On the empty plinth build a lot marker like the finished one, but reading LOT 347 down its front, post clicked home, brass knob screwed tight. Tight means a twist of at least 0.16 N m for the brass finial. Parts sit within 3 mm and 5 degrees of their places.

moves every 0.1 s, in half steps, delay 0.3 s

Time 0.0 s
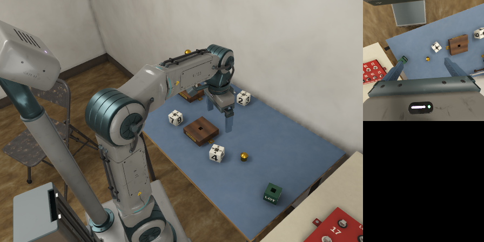C545 R512667417500600500459500591110e455595351

hold
R500496500
R500484500e500484500
R500468500e500466500
R500454500e500456500
R500446500e498456500
R500448500e498456500
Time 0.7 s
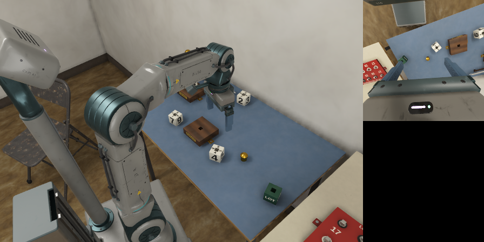C545 R512664417500600500459500591110e455594351

R500454498e500456500
R500458500e500456500
R500456500e500456500
R500458500e500456500
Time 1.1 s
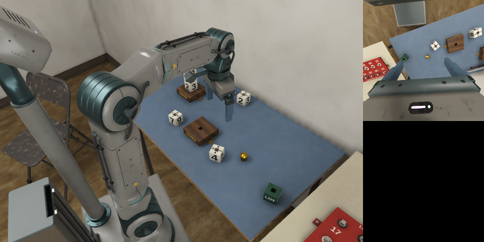C545 R512652416500600500459500591110e455582351

R500458500e500456500
R500460500e502456500
R500468500e502456500
R500484500e502472500
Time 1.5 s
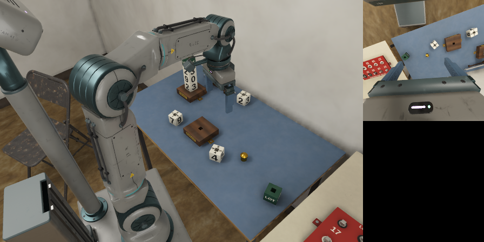C545 R512644417500600500459500591110e455575351

hold
hold
hold
hold
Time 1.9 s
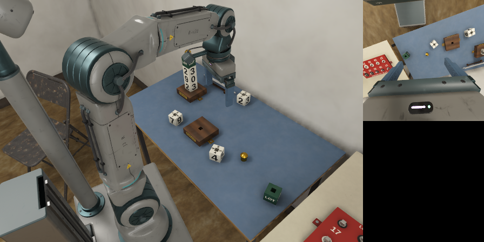C545 R512639417500600500459500591110e455567351

hold
B500500503
B500500511
B500500523
B500500535
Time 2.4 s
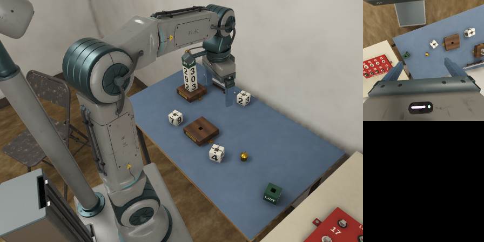C545 R512639417500600500459500591110e455567351

B500500545
B500500554
R498498500 B500500561
R498498501 B500500568
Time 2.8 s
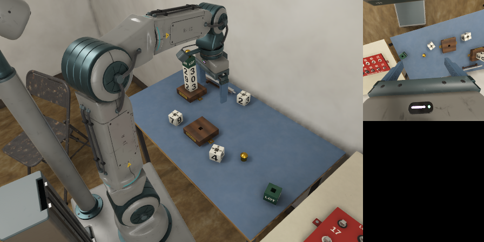C545 R505639423500600500451500587110e454567353

B500500574
B500500579
B500500582
B500500583
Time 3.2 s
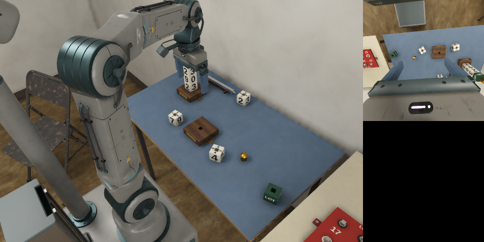C545 R487639435500600500435500576110e451567356

B500500583
B500500582
B500500580
B500500575
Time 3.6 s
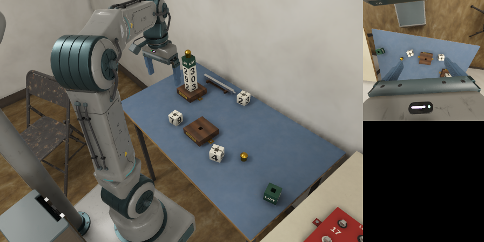C545 R465639443500600500421500561110e448567358

B500500569
B500500562
B500500554
B500500545
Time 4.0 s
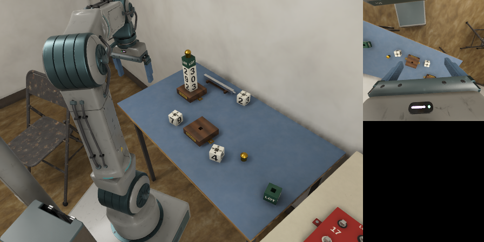C545 R441639447500600500409500541110e443567360

R502500500 B500500535
B500500524
B500500513
R502500499 B503500504
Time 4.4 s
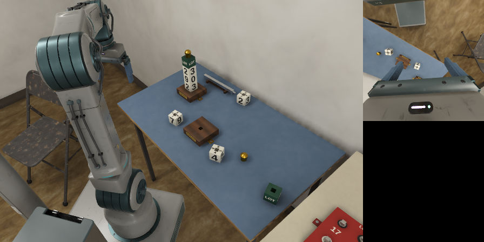C545 R423639446500600500403500526110e438567361

B512500500
B525500499
R502502507 B539500499
B550500499
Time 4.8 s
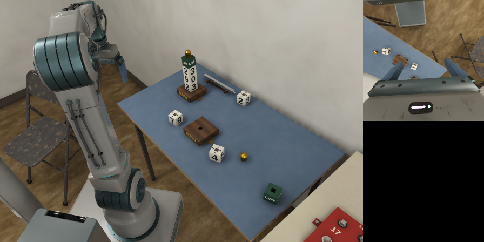C545 R421639446500600500403500524110e438567361

B558500500
B563500500
B563500501
B560500500
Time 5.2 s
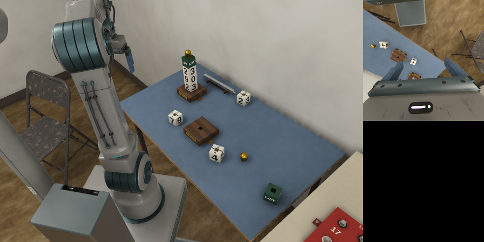C545 R425639463500600500403500524110e441567375

B553500501
B544500500
B531500500
B517500500
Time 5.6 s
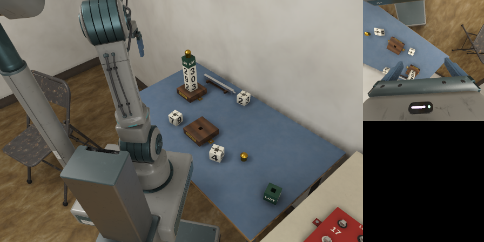C545 R432639489500600500403500524110e448567401

hold
hold
hold
hold
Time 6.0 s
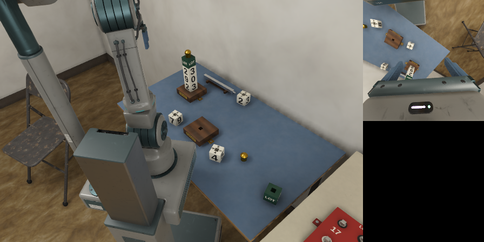C545 R434639500500600500403500524110e451567415

hold
R523500514498510501460
R546500528496522501460
R570502543493532502460
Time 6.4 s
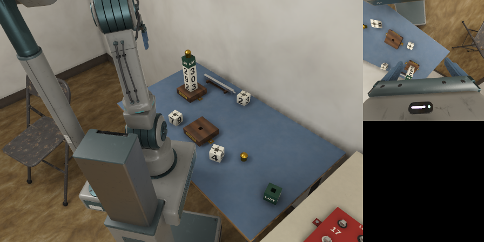C545 R434639500500600500403500524110e451567414

R580500550493536504476
R585500553493538504500
R587500555493538504500
R585502553492538506500
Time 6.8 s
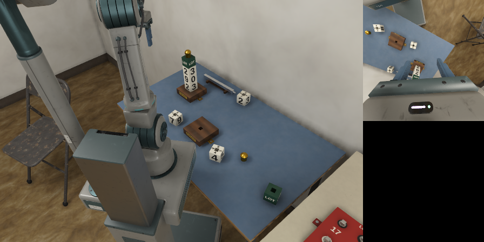C545 R444639506498600496408500540070e453568420

R584500552492540506500
R585500553495540505500
R585500555495538505500
R583502554494538507500
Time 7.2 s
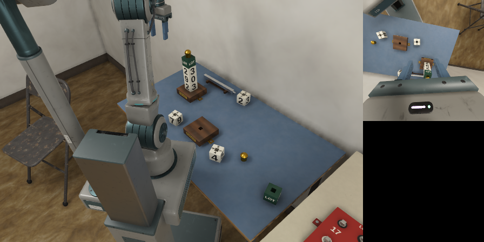C545 R465639519491599491426499567056e461572437

R583506554496538507500
R579520553496540507500
R574536550498540510500
R565558544498538510500
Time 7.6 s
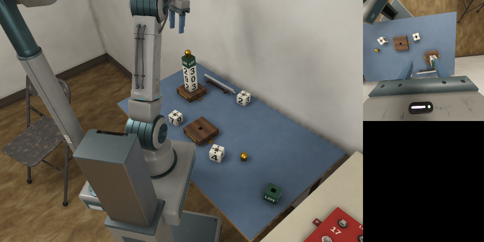C545 R482639531484598491447500585056e469580451

R558572538498538508500
R549580533498538508500
R543584534500538508500
R542588531500540508500
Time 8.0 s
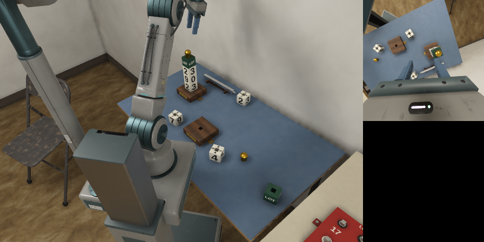C545 R496650541475597494473500596056e479590463

R538588528500540508500
R536590528502538509500
R537592526502538509500
R537592526504538509500
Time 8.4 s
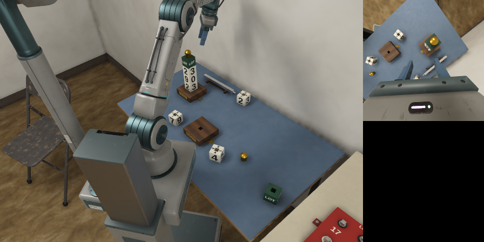C545 R505668547468595501502500600056e485598469

R534592527504538509500
R532592527504540509500
R532594527504540507500
R533594525504538507500
